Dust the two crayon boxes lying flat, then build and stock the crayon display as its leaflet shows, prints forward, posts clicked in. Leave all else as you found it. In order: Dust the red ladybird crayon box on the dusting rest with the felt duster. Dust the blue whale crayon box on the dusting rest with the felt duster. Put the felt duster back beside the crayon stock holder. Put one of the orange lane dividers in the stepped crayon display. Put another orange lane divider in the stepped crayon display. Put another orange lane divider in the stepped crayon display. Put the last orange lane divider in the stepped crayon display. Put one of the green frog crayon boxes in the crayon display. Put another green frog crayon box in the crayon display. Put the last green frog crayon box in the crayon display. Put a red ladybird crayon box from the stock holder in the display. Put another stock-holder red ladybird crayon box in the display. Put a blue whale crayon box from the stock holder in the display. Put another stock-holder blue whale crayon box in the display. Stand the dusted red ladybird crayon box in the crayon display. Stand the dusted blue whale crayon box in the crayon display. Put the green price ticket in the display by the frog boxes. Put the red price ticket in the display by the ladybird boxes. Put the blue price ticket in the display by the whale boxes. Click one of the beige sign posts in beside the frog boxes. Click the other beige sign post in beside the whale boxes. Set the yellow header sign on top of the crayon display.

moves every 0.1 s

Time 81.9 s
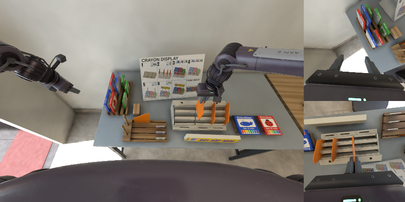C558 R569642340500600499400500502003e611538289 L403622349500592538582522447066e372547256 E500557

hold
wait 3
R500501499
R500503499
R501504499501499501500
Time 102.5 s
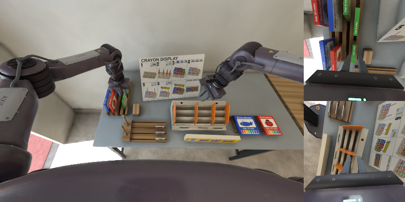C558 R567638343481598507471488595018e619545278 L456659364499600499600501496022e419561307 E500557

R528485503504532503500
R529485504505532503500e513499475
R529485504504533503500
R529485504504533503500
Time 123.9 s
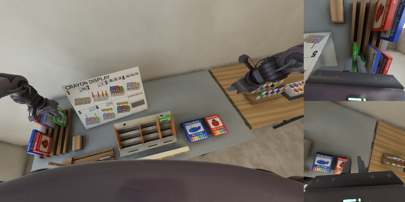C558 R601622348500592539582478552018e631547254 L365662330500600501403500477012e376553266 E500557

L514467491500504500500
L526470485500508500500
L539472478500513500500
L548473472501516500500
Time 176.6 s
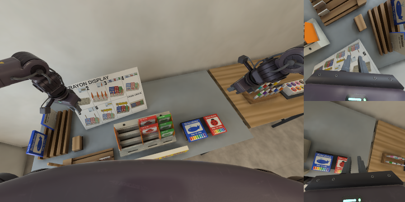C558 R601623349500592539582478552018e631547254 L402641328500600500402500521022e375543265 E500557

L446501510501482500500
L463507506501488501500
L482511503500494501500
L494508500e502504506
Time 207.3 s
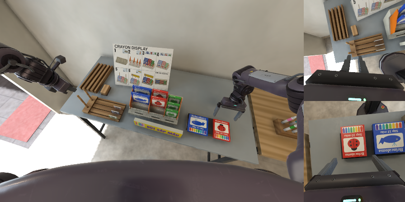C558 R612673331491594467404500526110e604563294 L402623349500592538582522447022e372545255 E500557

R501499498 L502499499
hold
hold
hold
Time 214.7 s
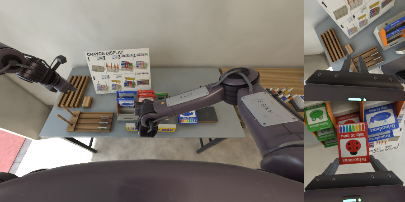C558 R495636346496534594401487500093e566571308 L403623349500592539582522447022e373545255 E500557

R502504498500500500500
hold
hold
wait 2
R502500499
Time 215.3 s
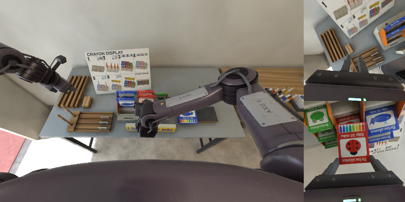C558 R495636346496534594401486500093e566571308 L403623349500592539582522447022e373545255 E500557

hold
hold
R501499499
hold
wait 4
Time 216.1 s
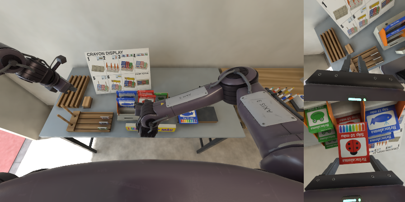C558 R495637346496534594401487500093e565571309 L403623349500592539582522447022e373545255 E500557

R503502499
R505506499
R505507498
R504508498500500499500
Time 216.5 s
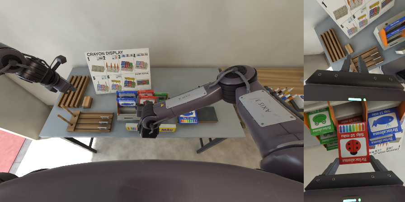C558 R497639346496534594401487500093e564570309 L403623349500592539582522447022e373545255 E500557

R499511499500500496500
R494515498500500493500
R492516498500500492500
R492517498500500493500
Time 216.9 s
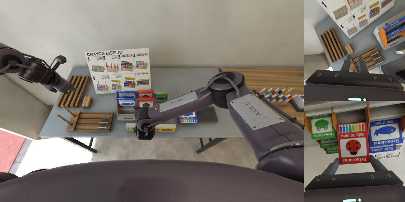C558 R494646346499535594400497501093e559574308 L403623349500592539582522447022e373545255 E500557

R496521499500500496500
R499525499500499498500
R500525499
R500522498500500500500
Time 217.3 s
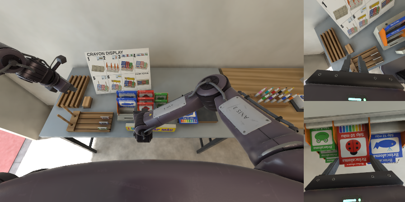C558 R493657346500534594400500500093e551576307 L403623349500592539582522447022e373545256 E500557

R501517499
R501512499
hold
hold
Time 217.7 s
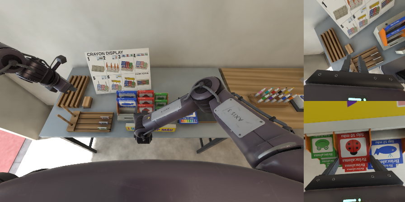C558 R492662346500535594400500500093e547578305 L403623349500592539582522447022e373545256 E500557

hold
R502500499500500500510
hold
hold
hold
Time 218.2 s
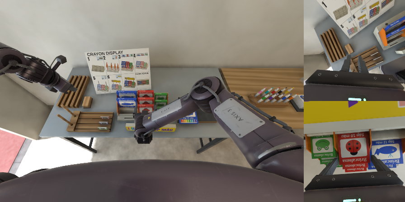C558 R493662346500535594400500500103e547578306 L403623349500592539582522447022e373545256 E500557

R501499499
hold
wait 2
R501495487
R502491478
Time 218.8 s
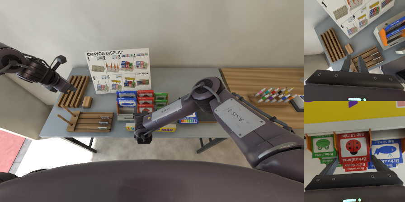C558 R493661344500535594400500500103e548579305 L403623349500592539582522447022e373545255 E500557

R502493483500500501500
Re507499501
Re506495503
Re506495502
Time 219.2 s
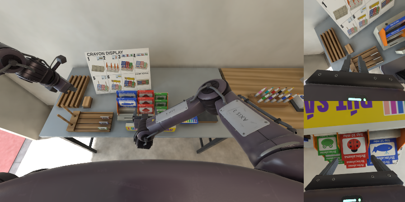C558 R493660340500535594400500500103e553580305 L403623350500592539582522447022e373545256 E500557

hold
Re504496502
hold
hold
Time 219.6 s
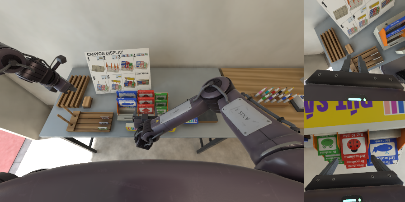C558 R493660340500535594400500500103e555579306 L403623349500592539582522447022e373545256 E500557

Re501498501
hold
hold
hold
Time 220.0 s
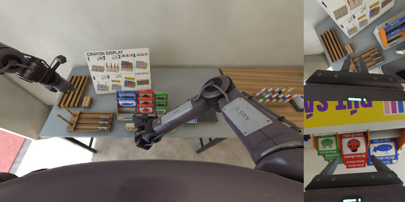C558 R493660340500535594400500500103e555578306 L403623349500592539582522447022e373545256 E500557

R502499499500501500460
R516492499497504506460
R534483501493509514460
R547478504490512519460
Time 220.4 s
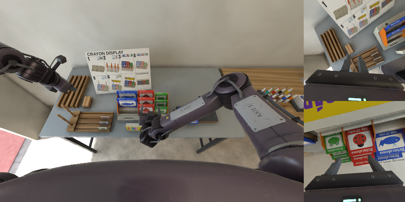C558 R503655340503542591401486510077e565575307 L403623349500592539582522447022e374545256 E500557

R553477506489514521460e572482490
R551477506489514521460e575491476
R546479505490513520500e573511459
R544486502492512520500e566520448
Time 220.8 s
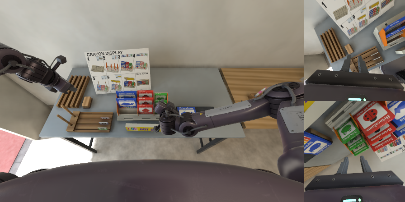C558 R521647343505557582413463532037e597573296 L402623349500592539582522447022e372545255 E500557

R544500495495513522500e552514448
R539513487498514523500e534504462
R531523482502513521500e513499486
R525529481505511519500e499504499
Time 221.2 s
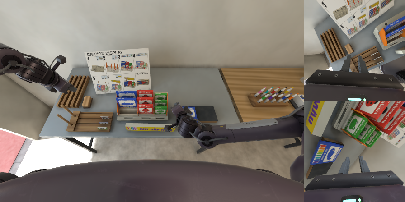C558 R538651339501562579438439549029e613576281 L402623350500592539582522447022e372545256 E500557

R525532479507511519500e498521488
R529537474508513521500e502536468
R533539471509514523500e503537460
R533538471509514523500e501531461
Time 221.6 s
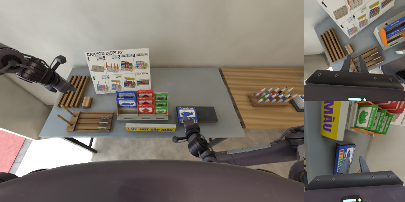C558 R552669327498550586476416549029e613588270 L402623349500592539582522447022e372545256 E500557

R529533475508513520500e498526464
R523527480506510516500e496520472
R514518487504506510500e497512483
R506507495
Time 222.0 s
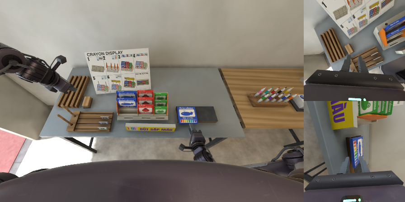C558 R560679320500543590500410543029e612597258 L402623350500592539582522447022e372545256 E500557

hold
R500500499
R500500499
hold
hold
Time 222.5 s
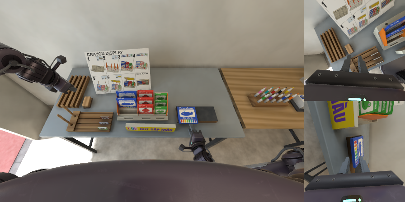C558 R560679320500543590499410543029e612597257 L402623350500592539582522447022e372545256 E500557

hold
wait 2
R500504509500500501500
R500508518
R500508519
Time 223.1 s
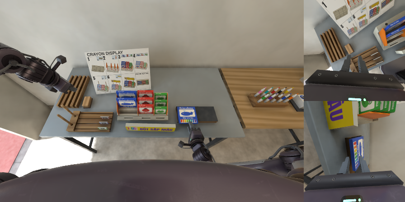C558 R560682325500543590500410543029e611598259 L402623350500592539582522447022e372545256 E500557

R499507515499500500500
R500506514
R501504511500500500471
R501495506504500500500
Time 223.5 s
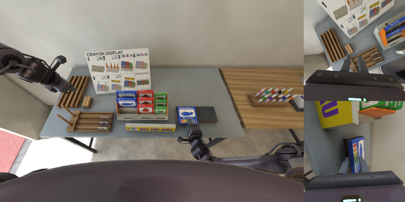C558 R560684330500543590500410543029e610598260 L402623350500592539582522447022e372545256 E500557

R500485502508500500500
R500481501509500500500
R500482501509500500500
R500490500506500500500
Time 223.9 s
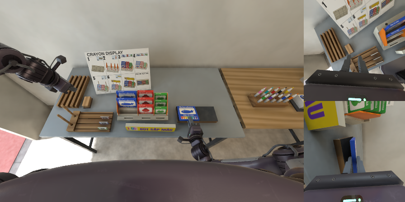C558 R560676332500531595500405531013e608600260 L402623350500592539582522447022e372545256 E500557

hold
R501499499
hold
R501497499 L503498498500501498513
R501486499e507496493 L511496498498504489500
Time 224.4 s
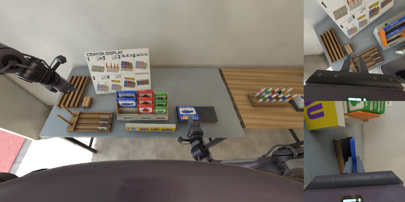C558 R560676332500530595500405530012e608600259 L403623350502592539582521447022e372545256 E500557

R499473499501499500500e514490490 L520494497497507479500
R494463500503495498500e516483497 L525492495496508473500
R487457502505489495500 L527490495496510470500
R478449505507482492500 L528488496496510469500
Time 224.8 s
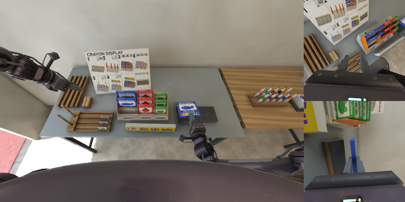C558 R557661332493527596494404527012e615593258 L413620349540586531576487437035e372546254 E500557

R471443506509476489500 L528488496495510469500
R469440505510474488500 L527487495495511469500
R468439504510473488500 L526486494496510468500
R465440503511472488500 L526485494496510468500
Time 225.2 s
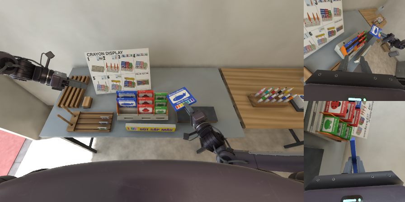C558 R543635335461519590470405507012e625576256 L424615347580559515550451429035e373548259 E500557

R461445503512472489500 L524485494496510470500
R451462506513472493500e500487514 L520487495496508474500
R441481508514472497500 L515489496497507479500
R435492510515473501500 L508494497498504488500
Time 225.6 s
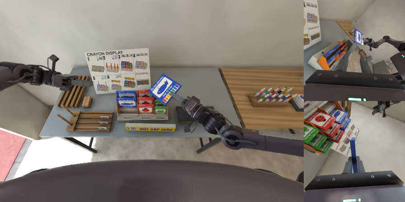C558 R521618338429509569463411473012e626569261 L433609345597524501517433428035e376554267 E500557

R433495510515474505500
R433496508515474506500e460525550
R434496507515474505500e452522550
R436496507515474505500e446520546 L501499498
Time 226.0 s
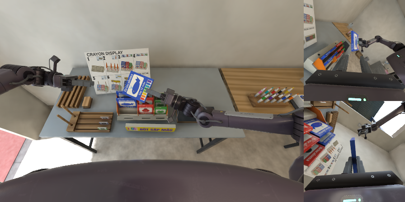C558 R492617342407490535487419443012e610580282 L434609344598520500514432428035e376555266 E500557

R440497507514476505500e441518541
R451497506512480504500
R464498503509485503500
R482498501505493502500
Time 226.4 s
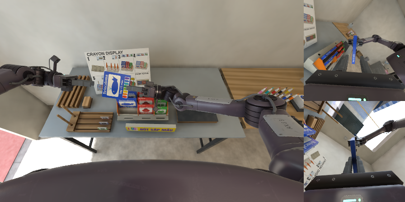C558 R470616344402481502512431429012e587586295 L434609344598520500514432428035e377555265 E500557

R496498499501498501500
R502498498
hold
hold
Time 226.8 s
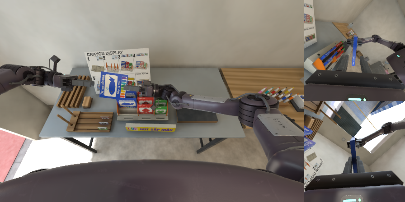C558 R468616345402480500514432428012e585586296 L434609344598520500514432428035e376555266 E500557

hold
hold
R501499499 L502500499
R501499499
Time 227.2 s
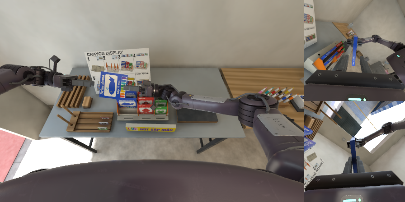C558 R468616345402480500514432428012e585587296 L434609344598520500514432428035e377555266 E500557

hold
hold
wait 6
L502498498
hold
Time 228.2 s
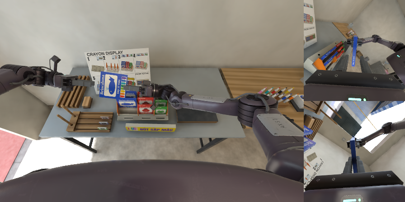C558 R468616345402480500514432428012e585587296 L434609344598520500514432428035e376555266 E500557

hold
hold
L511499499
L521501500500500500493
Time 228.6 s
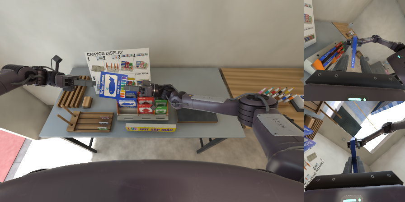C558 R468616345402480500514432428012e585587296 L436609344598520500514432428035e377555266 E500557

L524502501
L523502500
L520503499
L517503498
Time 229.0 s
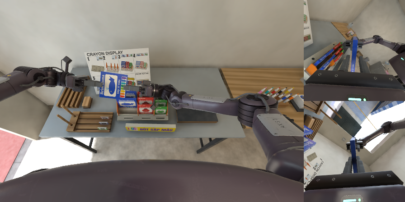C558 R468616345402480500514432428012e585587296 L446611345598520500514432428028e377558267 E500557

L510501499500500500500
L504499499
hold
L501499498500500500472
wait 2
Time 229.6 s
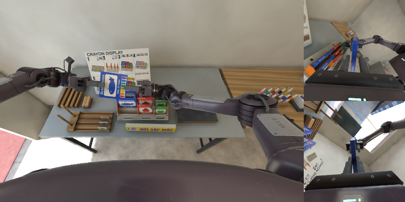C558 R468616345402480500514432428012e585587296 L448611345598520499514431429028e377559267 E500557

hold
hold
hold
hold
hold
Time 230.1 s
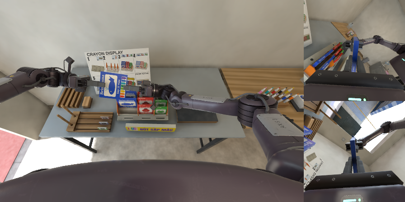C558 R468616345402480499515432428012e585587296 L448611345598520500514431429012e377559267 E500557

R501499499500501500522
hold
hold
hold
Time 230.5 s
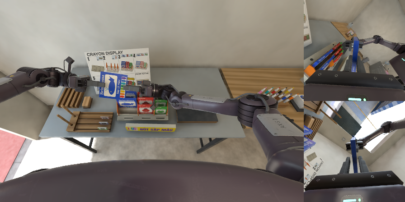C558 R468616345402480500514432428033e585587296 L448611345598520499514431429012e377558267 E500557

hold
hold
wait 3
R502499499
R503499498
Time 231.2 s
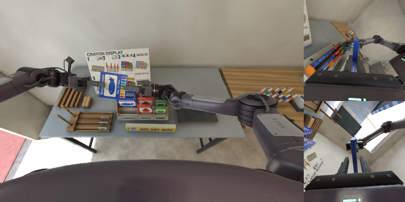C558 R468616345402480500514432428034e585587296 L448611345598520499514431429012e377558267 E500557

hold
hold
hold
R513501498
R527504499499502499500 L502500499501501501500
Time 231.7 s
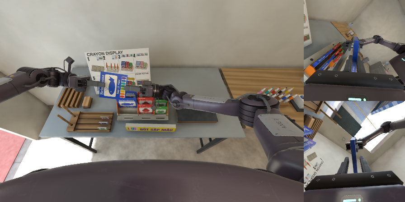C558 R470616345402480500514432428034e587586295 L448611345598520499514431429012e377558267 E500557

R535504501496509495500 L509507498504505510500
R539503504493518491500 L515514497507510521500e512474526
R542502505490524488500 L517517496510513527500
R543503505488526487500 L515518496511514529500
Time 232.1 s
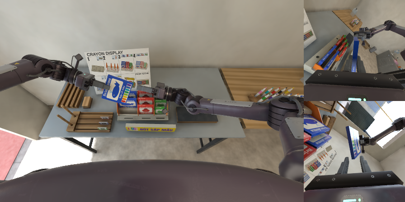C558 R484618347403491521493426434034e605579287 L452616344591541492520441422012e381550275 E500557

R542503505488527486500 L513520496510515530500
R542503505488528486500 L511520498510515530500
R544503505488528486500e523480479 L511519499511514530500
R545503505488528486500 L511517499511514529500
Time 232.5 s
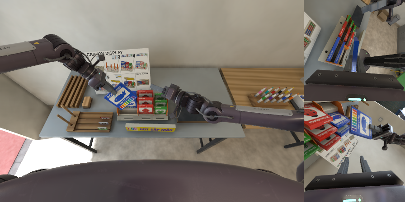C558 R503620349420518558453421460034e618570276 L457625344560578484522465409012e390539288 E500557

R546503504487528488500 L511516500511514529500
R547503502485528492500 L511516500510514529500
R546503501484528497500 L511515500510514529500
R545503501483528502500 L511513501510513527500
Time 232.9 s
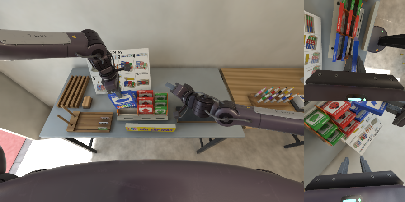C558 R526621351459545579434426508034e624565269 L462634344511599492509491401012e408531300 E500557

R543502501482527504500 L508514500507509519500
R541502500482527504500 L505515499504506511500
R540502499483526504500e497490509 L501510499502503505500
R539502499483526504500
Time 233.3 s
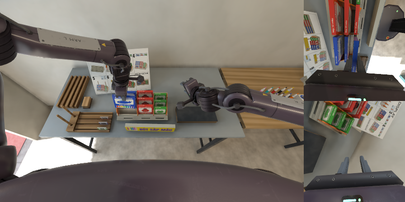C558 R544622350487564576451430551034e625560267 L464640345490599500500500400012e420531306 E500557

R540502498482527504500
R542502497482528505500
R543501497485529508500
R542501496489529513500
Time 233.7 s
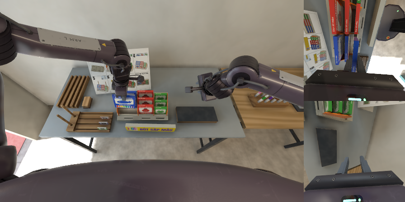C558 R561623350506579561479441578034e623558272 L464640345490599500500500400012e421531306 E500557

R541500496492529517500
R540500497494529518500
R539499497496528518500
R537499498496528517500
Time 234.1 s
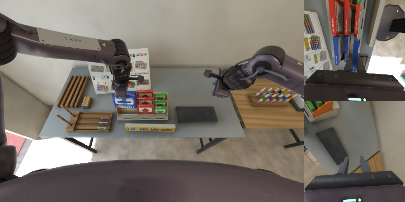C558 R579623349509587548530452582034e627556263 L464640345490599500500500400012e421531306 E500557

R537499498496528517500
R536499499497527518500
R532499498497524516500
R526499498497519512500
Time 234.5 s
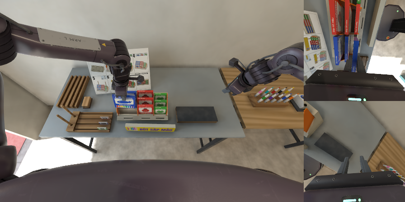C558 R597623348502592540575472560034e630554255 L464640345490599500500500400012e421531306 E500557

R515498498499512507500
R505498499500505503500
hold
hold
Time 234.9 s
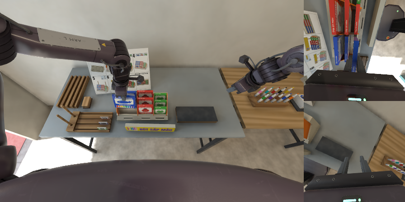C558 R601623348500592538583479551034e630553253 L464640345490599500500500400012e420531306 E500557

hold
hold
R498499498 L499499498
R497499499 L498500498
R497499499 L497500499
